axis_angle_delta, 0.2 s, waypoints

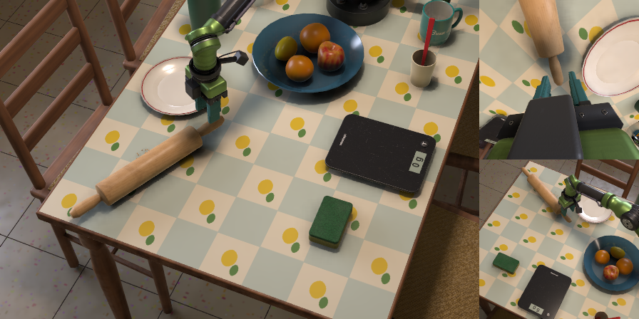R 547 -185 828, 2 -4 -100, -49 -87 3, 38. Camera 1575 419 2180, -54 -28 -79, -40 92 -5

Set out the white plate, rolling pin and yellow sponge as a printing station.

position: -1.5 -0.1 1.6; rotation: -0.92 0.29 0.26 15.2; gripper: 2.1
